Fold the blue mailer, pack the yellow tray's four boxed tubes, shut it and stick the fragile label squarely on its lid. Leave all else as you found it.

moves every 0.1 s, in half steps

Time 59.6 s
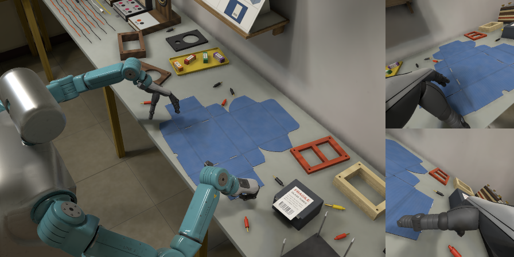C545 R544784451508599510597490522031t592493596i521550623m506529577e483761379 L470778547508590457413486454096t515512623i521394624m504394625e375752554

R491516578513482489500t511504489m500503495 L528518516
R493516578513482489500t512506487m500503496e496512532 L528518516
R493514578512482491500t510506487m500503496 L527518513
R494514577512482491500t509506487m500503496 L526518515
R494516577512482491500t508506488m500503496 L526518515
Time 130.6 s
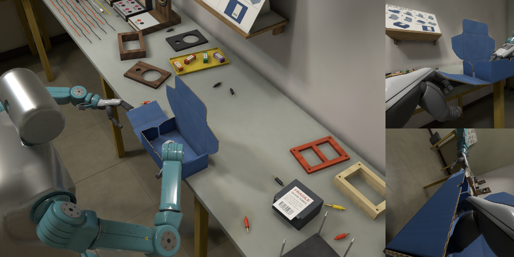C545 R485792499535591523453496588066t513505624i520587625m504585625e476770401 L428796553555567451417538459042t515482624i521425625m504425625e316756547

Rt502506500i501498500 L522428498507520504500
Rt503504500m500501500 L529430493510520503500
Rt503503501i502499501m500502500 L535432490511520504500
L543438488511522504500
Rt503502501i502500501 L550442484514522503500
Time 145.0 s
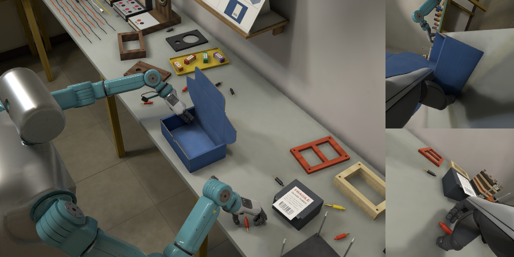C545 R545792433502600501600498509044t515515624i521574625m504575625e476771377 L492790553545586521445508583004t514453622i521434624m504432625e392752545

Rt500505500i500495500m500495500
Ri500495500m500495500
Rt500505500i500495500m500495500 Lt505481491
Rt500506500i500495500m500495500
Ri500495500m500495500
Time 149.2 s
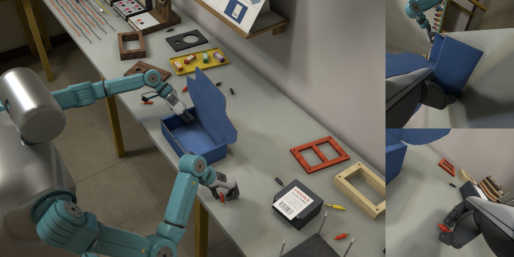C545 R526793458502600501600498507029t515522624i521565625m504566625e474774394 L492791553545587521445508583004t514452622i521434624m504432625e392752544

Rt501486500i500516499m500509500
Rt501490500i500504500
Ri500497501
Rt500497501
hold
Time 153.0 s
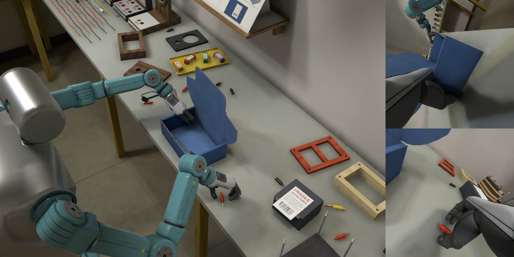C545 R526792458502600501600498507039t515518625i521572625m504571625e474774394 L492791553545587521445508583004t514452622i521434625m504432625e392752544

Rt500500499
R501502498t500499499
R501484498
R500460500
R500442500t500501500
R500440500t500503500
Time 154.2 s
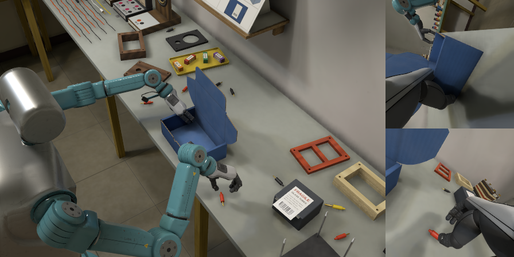C545 R526780458502600500600498507035t516522624i521572625m504571625e478769398 L492791553545587521445508583004t514452622i521434625m504432625e392752545

R500434479500486500500 L503500499i500499500m500499500
R502444460500474500500 Lt500501500i500498500m500498500
R503462449500466500500 L503500499t500501500i500498500m500498500
R502478446501464498500e508496431 L501496498t500502500i500497500m500497500
R501486444501464498500 L490478492502500501500t500516501i500492500m500492500
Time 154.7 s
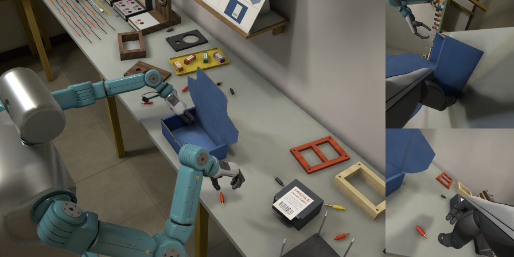C545 R526766448503600501596497529035t516522624i521572625m504571625e481765388 L493790553546586521445508583011t514456623i522431625m504429625e393752544

R501488444500464500500 L479452488505502503500t501525501i500490500m500491500
R501488444500464500500 L467428482507504504500t501520501i500493500m500495500
R501488445500464500500 L462418479507502504500i500499500m500499500e465466533
R501488444500464500500 L454426477502494508500i500502500m500503500
R502488446501464498500 L448440474496486511500i500504500m500504500
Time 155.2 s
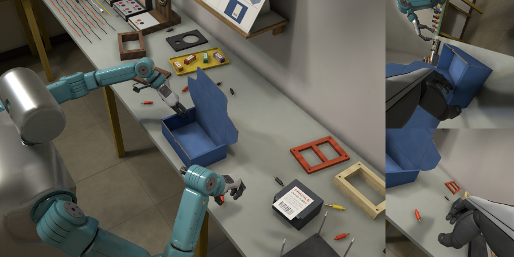C545 R526763434503600502581496559035t516522624i521572625m504571625e480764371 L484773548542587526445502583041t515479624i522423625m504423625e384746552

R502490446503464499500 L449466476490478510500m500504500
R502490446500464500500 L453486481485474510500
R501488444500464500500 L455498482483470511500
R501488444500464500500 L457500483483470511500
R501490448500466500500 L455500482483470511500
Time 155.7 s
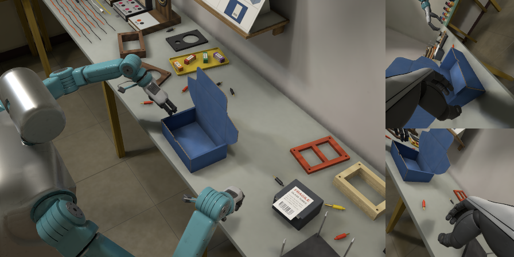C545 R527760419503600505557495582035t516522624i521572625m504571625e477761358 L471769543527593523426505567038t515479624i522426625m504426625e374745556

R502490455501470498500 L454498484483470511500
R501494473501480498500 L456498485483470511500
L456498485483470511500
R501500498499500502500 L456500485483470511500
R500500500 L455500482483470511500
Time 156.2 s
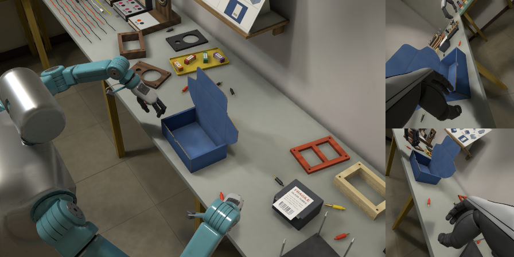C545 R527758413503600506544494590035t516522624i521572625m504571625e476759355 L458769538513598514410506543038t515479624i522426625m504426625e365745559

L455500482483470511500
L456498485484470509500
L458498486484470509500
L462500486485474510500
L475500491490484506500
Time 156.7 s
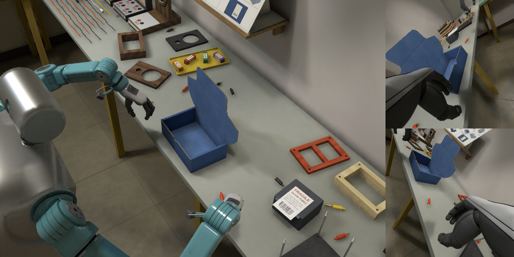C545 R527758413502600505544494590035t516522624i521572625m504571625e476759355 L446768533502600501402502517038t515479624i522426625m504426625e358745560

hold
hold
hold
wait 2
R501500498
hold
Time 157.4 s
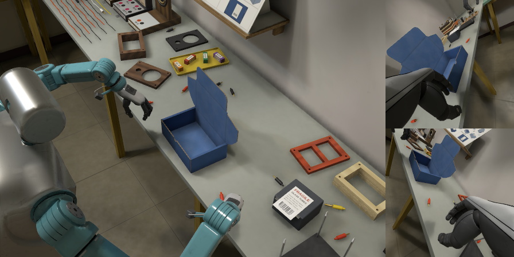C545 R527758413502600505544494590035t516522624i521572625m504571625e476759355 L445768533502600500401502515038t515479624i522426625m504426625e357745560

hold
hold
B501502499
B504507496
B509515492
B513524488
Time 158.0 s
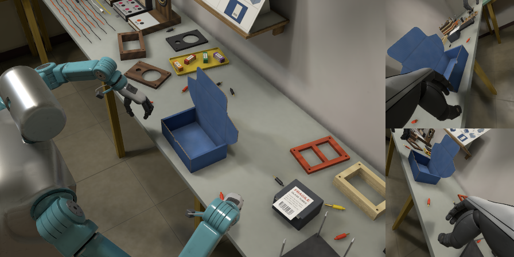C545 R527758414502600506545494589035t516522624i521572625m504571625e475759357 L447768535502600500401502516038t515479624i522426625m504426625e358744564

B518532483
R499500502 B522538479
B525544477
B528549474
B531553472
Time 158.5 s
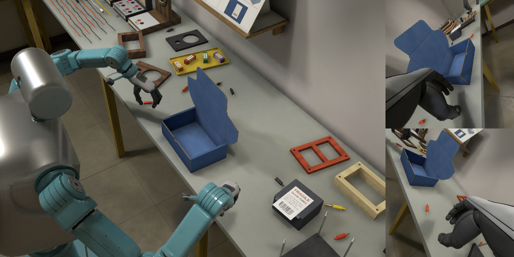C545 R524758426503600505552494585035t516522624i521572625m504571625e468759373 L454768553502600500403502524038t515479624i522426625m504426625e368745589

B533555470
B534557469
B534559468
B534559468
B534557469
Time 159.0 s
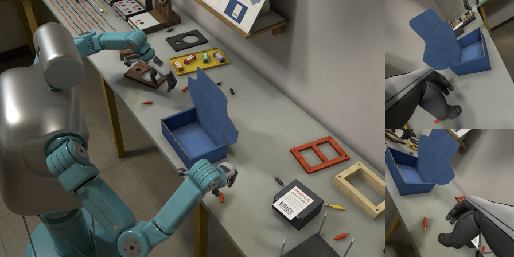C545 R523758443503600505562494578035t516522624i521572625m504571625e461759398 L468768578502600499407502536038t515479624i522426625m504426625e387744623

B533555470
B530552472
B527547475
B524542478
B521536481
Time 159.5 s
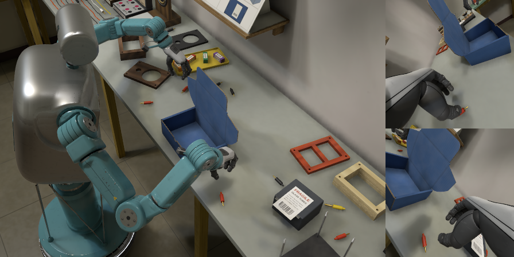C545 R523758459504600504570494571035t516522624i521572625m504571625e457759419 L483768598501600499411502545038t515479624i522426625m504426625e407744652

B516529484
B512521488
B508513492
B503506497
hold
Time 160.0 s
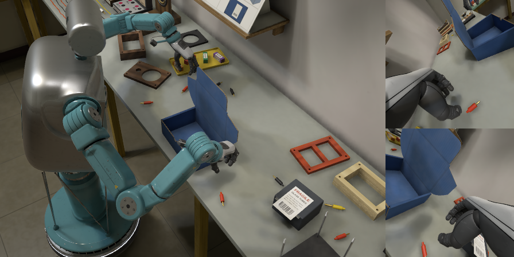C545 R524758464504600504573494569035t516522624i521572625m504571625e456759428 L489769605501600499413502549038t515479624i522426625m504426625e415745662

hold
hold
hold
hold
hold
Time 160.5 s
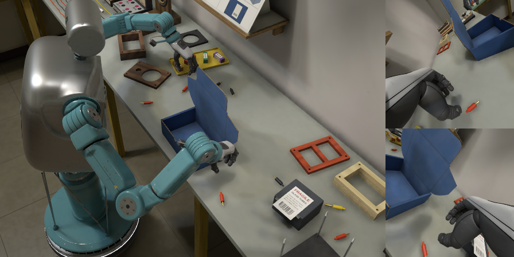C545 R523758464504600504573494569035t516522624i521572625m504571625e456759427 L489768605501600499413502548038t515479624i522426625m504426625e415745661

L500518500
L498538499
L497556496
L497564496
L499560497
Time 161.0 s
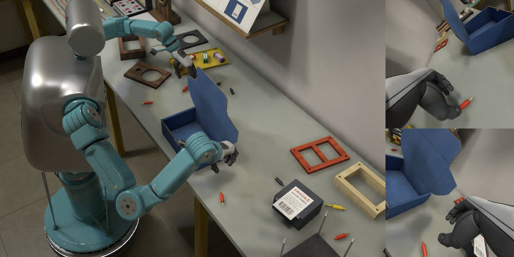C545 R524758464504600504573494569035t516522624i521572625m504571625e456759428 L488780605501600499413502548038t515479624i522426625m504426625e412749661

L498548499
L499526497500502500500
hold
L500500500
hold
L500502500t500499500i500502500m500503500
L495512493500494500500t500496500i500504500m500505500
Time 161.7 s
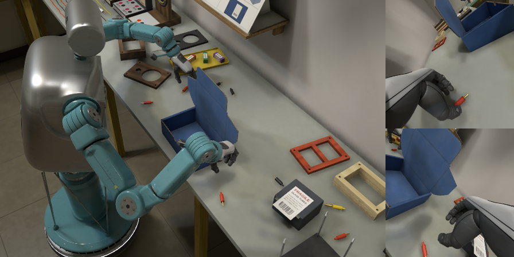C545 R524758464504600504573494569035t516522624i521572625m504571625e456759428 L488785604501600499413502549038t515479624i522427625m504427625e411751661

L491526488500490500500i500504500m500505500
L491534491i500504500m500505500
L496534495t500497500i500504500m500505500
L498524499500498500500t500497500i500504500m500505500
Lt500497500i500504500m500505500
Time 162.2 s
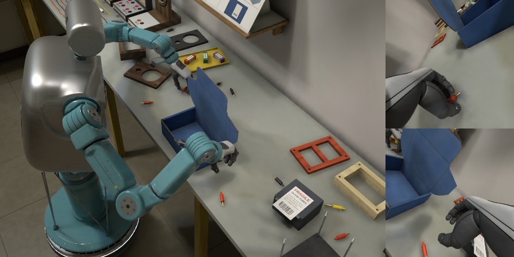C545 R524758464504600504573494569035t516522624i521572625m504571625e456759428 L487793603501600499411502545025t515474624i521433625m504435625e409755660

Lt500497500i500504500m500505500
Lt500496500i500504500m500505500
Lt500496500i500504500m500505500
Lt500496500i500504500m500505500
Lt500496500i500504500m500505500
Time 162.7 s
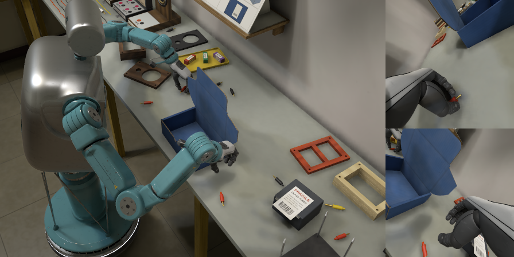C545 R523758464504600504573494569035t516522624i521572625m504571625e456759428 L487793603501600499411502545014t515471624i521439625m504443625e409755660

Lt500495500i500505500m500505500
Lt499500500i500505500m500501500
L500500500i500505500
L500486500i500505500
L506472497t500495499i499501499m500503499
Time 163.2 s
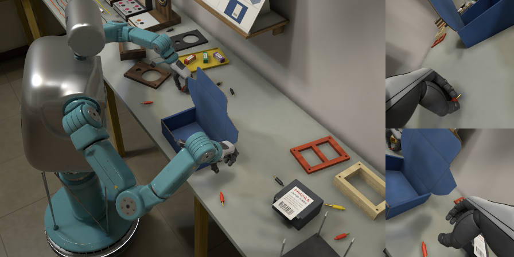C545 R524758464504600504573494569035t516522624i521572625m504571625e456759428 L487792603501600499411501545010t515470625i522446626m504445626e409754660

L534470484501498498500t501490498i499503498m500504498
L567478471500496500500t501488497i499504498m500505498
L588488457500496500500t500500501i500500501m500502501
L595496452500494500500t499500501i501501501m500501501
L598498451501494498500t500499502
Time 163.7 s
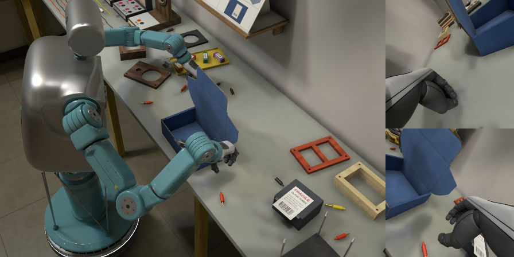C545 R524758464504600504573494569035t516522624i521572625m504571625e456759428 L503787595501600499409501542000t515463624i521448625m504450625e426756650

L600498452501494498500t500496500
L600500452501494498500t500495500i500501500e575484427
L594502454501494498500t500497499
L574510466499494497500t501494498i499504499m500502499
L548522479t501490496i499507497m501503498
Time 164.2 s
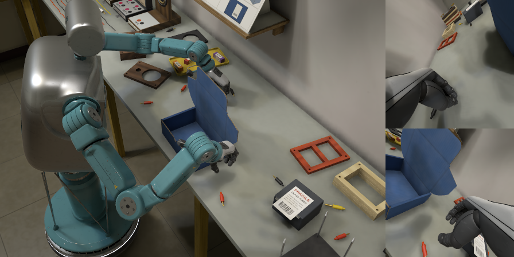C545 R524758464504600504573494569035t516522624i521572625m504571625e456759428 L526787583501600500407501537000t515460624i522449626m504450625e445753631

L524528490t501493498i499506498m500502499
L509528496t500498499i500503499m501500500
L502520501m500500501
Lm500501500
Lm500501500
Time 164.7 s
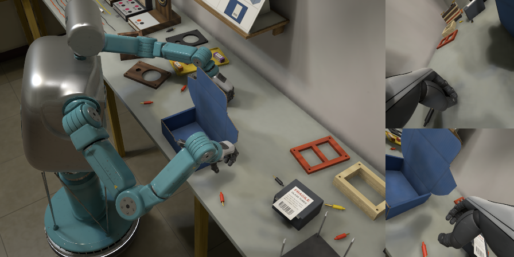C545 R523758464504600504573494569035t516522624i521572625m504571625e456759428 L531793581502600499407502536000t515459624i522450625m504451625e446754628

Lt501495499m500501499
L498496499t501494498i499504498
L496474503t501502500i500496500m500493501
L493452505t500518501i500481501m500480502
L477452512t500527501i501475501m500471501
L462466520502502501500t500525500i499476500m500479499
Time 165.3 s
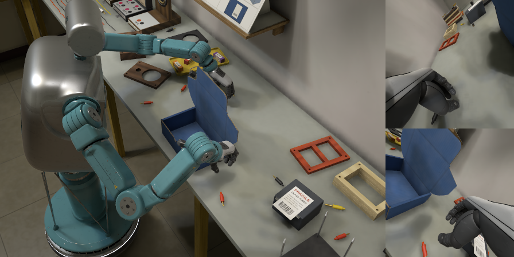C545 R524758464504600504573494569035t516522624i521572625m504571625e456759428 L528785583502600499407502536026t515474625i522433626m504432626e445752631

L454478525502504501500i499485499m500486499
L454484525499504502500
L454486525499504502500t500502500
L454486525
L454484525500504500500
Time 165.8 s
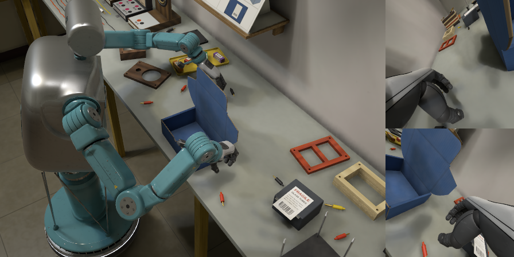C545 R524758464504600504572494569035t516522624i521572625m504571625e456759428 L516781589502600500408502539054t515488624i521419625m504419625e437752641

L456484526
L456486526499504502500e467490539
L454484525
L454484525500504500500
L454484525
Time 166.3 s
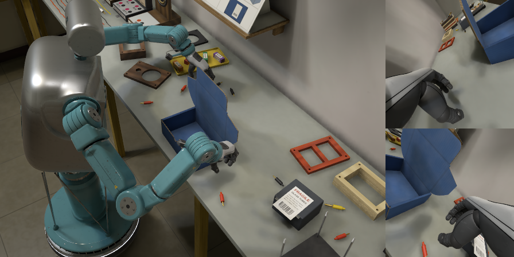C545 R524758464504600504572494569035t516522624i521572625m504571625e456759428 L504776596502600499409502542054t515488624i521419625m504419625e428751651

L454484525500504500500
L454484525
L454486525501504503500
L455486523
L457486524499504502500
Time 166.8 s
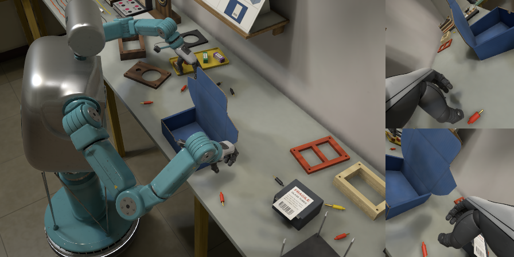C545 R524758464504600504572494569035t516522624i521572625m504571625e456759428 L493773602502600500411502545054t515488624i521419625m504419625e418748659

L460486523
L476492514
L493496505
L500500500
hold
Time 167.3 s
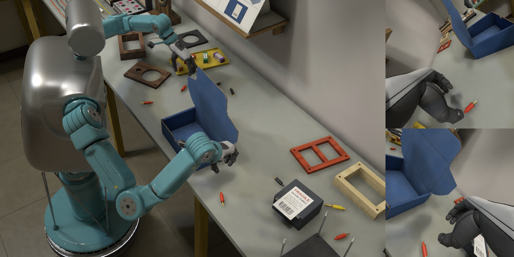C545 R524758464504600504573494569035t516522624i521572625m504571625e456759428 L486770606501600499411502546054t515488624i521419625m504419625e412746662

L500506500t500496500i500503500m500503500
L500530500500498500500t500494500i500505500m500505500
L501560498i500505500m500505500
L499580497500496500500t500496500i500505500m500505500
L499586497t500496500i500505500m500505500
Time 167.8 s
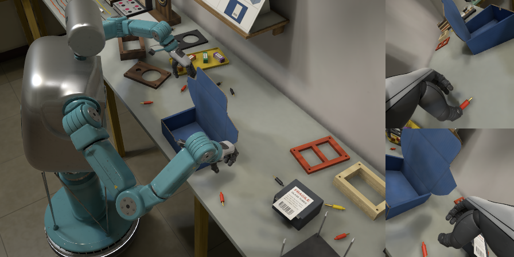C545 R524758464504600504572494569035t516522624i521572625m504571625e456759428 L486781605501600499410501544043t515482624i521424625m504424625e410750662

L500574500501498498500t500496500i500505500m500505500
L500554500t500496500i500505500m500505500
L500528500500498500500t500496500i500505500m500505500
Lt500496500i500505500m500505500
Lt500495500i500505500m500505500
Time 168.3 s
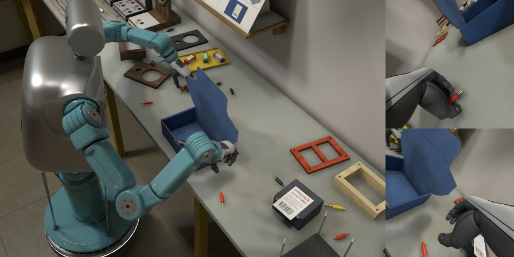C545 R523758464504600504572494569035t516522624i521572625m504571625e456759428 L486793605502600499410502543031t515478625i521432625m504432625e407755661

Lt500495500i500505500m500505500
Lt500494500i500505500m500505500
Lt500494500i500505500m500505500
Lt500493500i500505500m500505500
Lt500493500i500505500m500505500
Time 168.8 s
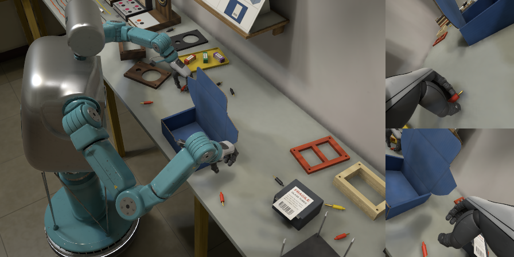C545 R523758464504600504573494569035t516522624i521572625m504571625e456759428 L486792605501600499410501543018t515474625i521440626m504440626e407755661

Lt500492499i500505500m500506500
Lt500491499i500506500m500506500
Lt500492499i500506500m500506500
Lt500496499i500502499m500501499
Lt501492498i500504498m500502498
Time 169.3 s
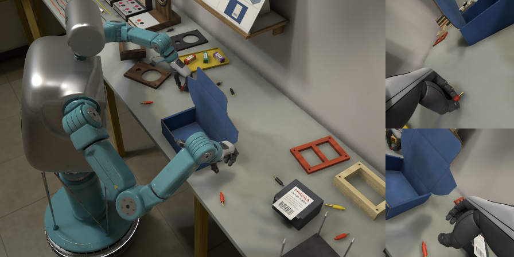C545 R523758464504600504573494569035t516522624i521572625m504571625e456759428 L486792605502600499410502543009t515469625i521445626m504446627e408755661

Lt501487496i500506497m500503497
Lm500504498
L500502500t501486496i499507497m500505498
L500492500i499508497
L500480500
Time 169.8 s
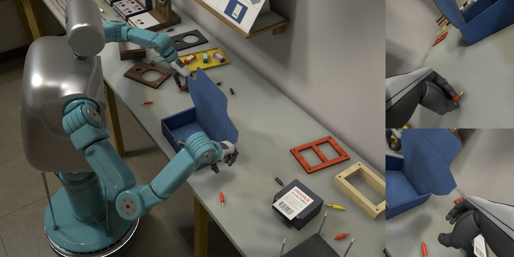C545 R524758464504600504573494569035t516522624i521572625m504571625e456759428 L486792605501600499410501543008t515468625i521445625m504446626e408755661

L500470500
L500470500
L500482500
hold
hold
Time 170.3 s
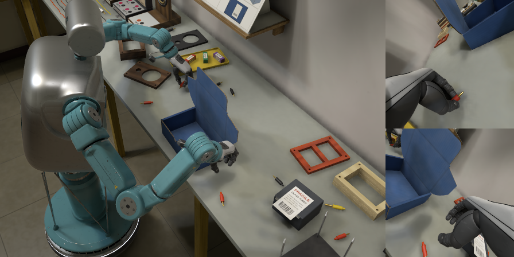C545 R524758464504600504573494569035t516522624i521572625m504571625e456759428 L486787605501600499410502543008t515468625i521445625m504446626e409753661

hold
L523500488
L547500473500498500500
L569500463500496500500
L581500458e577508451
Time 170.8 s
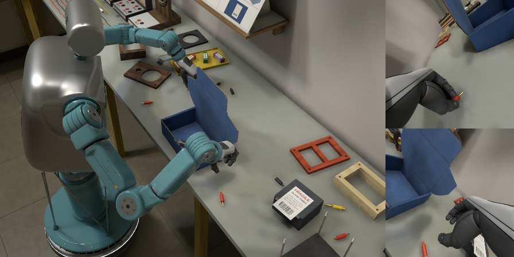C545 R524758464504600504573494569035t516522624i521572625m504571625e456759428 L497787600501600499409501541008t515468625i521445625m504446626e417755656

L585500453500496500500
L588498453501496498500
L588500453501494498500
L587500454
L585500453501496498500
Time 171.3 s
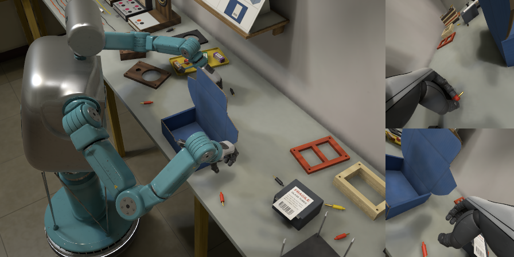C545 R524758464504600504573494569035t516522624i521572625m504571625e456759428 L520787587501600500408501538008t515468625i521445625m504446626e438755639

L582502456499496497500
L557512467
L531524485
L511530497501498498500
L503528499
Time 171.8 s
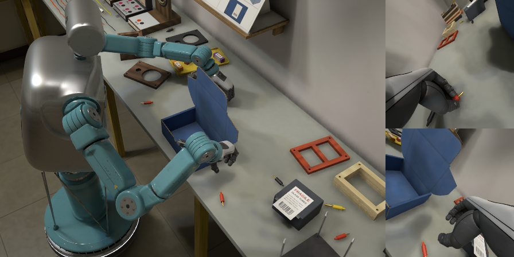C545 R524758464504600504573494569035t516522624i521572625m504571625e456759428 L530792581502600500407502536008t515468625i521445625m504446626e446754627

L500518500
hold
hold
hold
L500500500
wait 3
Lt501492498i499505499m500503499
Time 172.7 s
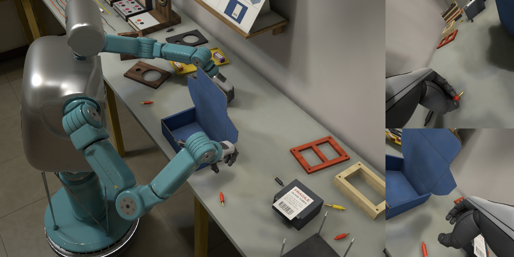C545 R523758464504600504573494569035t516522624i521572625m504571625e456759428 L530792581502600500407502536008t515468625i521445625m504446626e446755627

Lt500499500i500501500m500501500
Lt500501500i500499500m500499500
Lt500501500m500498500
Lt500502500i500498500m500498500
Lt500502500i500497500m500497500
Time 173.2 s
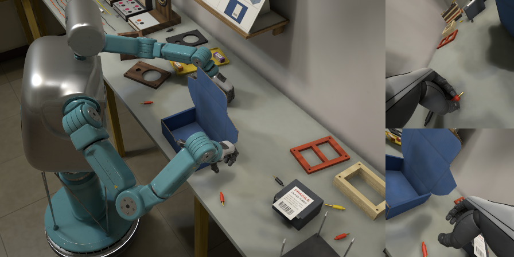C545 R524758464504600504573494569035t516522624i521572625m504571625e456759428 L530792581502600500407502536011t515470625i521444626m504444626e446755627

Lt500507499i500491499m500491499
Lt500513499i500486500m500486500
Lt500512499i500488500m500488500
Lt500504500
Lt500497500
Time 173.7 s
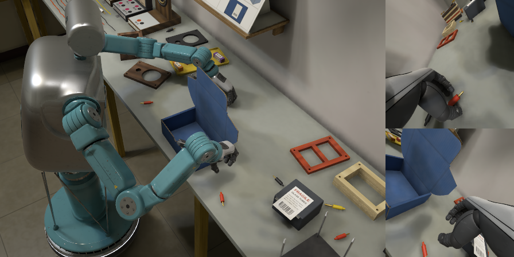C545 R524758464504600504573494569035t516522624i521572625m504571625e456759428 L530793581502600500407502536037t515482624i521430626m504430626e446755627

hold
L500494500
L500476500
L500456500
L500440500
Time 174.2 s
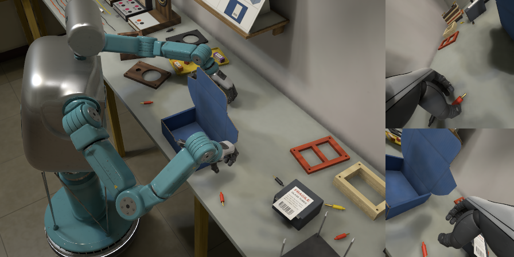C545 R524758464504600504573494569035t516522624i521572625m504571625e456759428 L530788582502600500407502536035t515478624i521429626m504428626e446753628

L500444500
L501468498
hold
L500500500
hold
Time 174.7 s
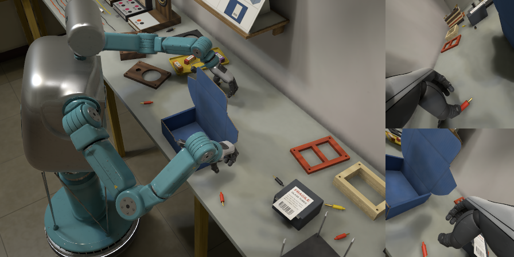C545 R524758464504600504573494569035t516522624i521572625m504571625e456759428 L530780581502600500407502536035t515478624i521429626m504428626e448750628

L499500511500496500500t500504500i500496500m501496500
L498500536503488499500t500505500i500495500m501495500
L498500565505478498500
L497502588506470497500
L496502598508464498500
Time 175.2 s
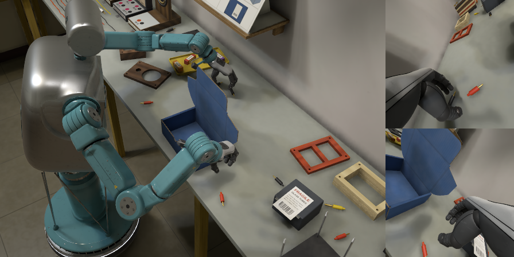C545 R524758464504600504572494569035t516522624i521572625m504571625e456759428 L530780594503600503403502522044t515483624i521424626m505424626e444750633

L495502600509462496500
L495502600509464496500e475492537
L497502601509464496500
L498500602509464496500
L497502601508464498500
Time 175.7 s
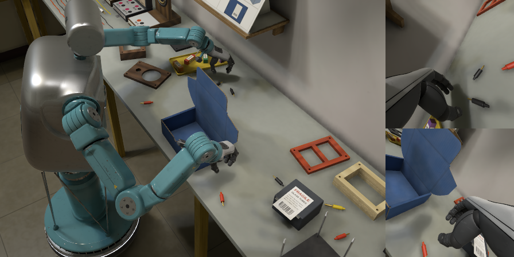C545 R524758464504600504572494569035t516522624i521572625m504571625e456759428 L529781623504599513401506486044t515483624i521424626m505423626e438749642

L497502601508464498500
L497500601509464496500
L497500601509464496500
L497500601511464497500
L497502597511464497500
